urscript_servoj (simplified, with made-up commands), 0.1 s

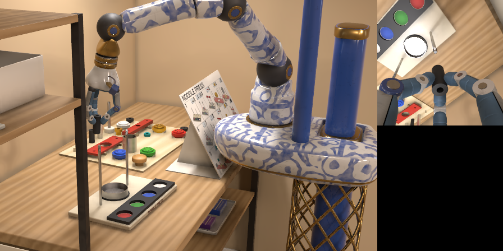R joints -74 45 -40 71 22 65 21, 449 444 268, 18 2 -98, 94 28 18, 15, tips 0 -17 146, 13 7 147, -13 7 146. Torso joints 593. Base. Camera -262 1713 725, 32 -90 -31, -94 -34 3
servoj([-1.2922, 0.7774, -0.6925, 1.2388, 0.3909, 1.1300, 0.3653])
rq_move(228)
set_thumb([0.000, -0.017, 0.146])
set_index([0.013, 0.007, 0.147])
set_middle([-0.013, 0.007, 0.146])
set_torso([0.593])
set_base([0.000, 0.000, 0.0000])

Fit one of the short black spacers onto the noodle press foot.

servoj([-1.3171, 0.7965, -0.6811, 1.2446, 0.3957, 1.1076, 0.3956])
rq_move(254)
set_thumb([0.000, -0.008, 0.142])
set_index([0.003, 0.000, 0.141])
set_middle([-0.006, 0.002, 0.142])
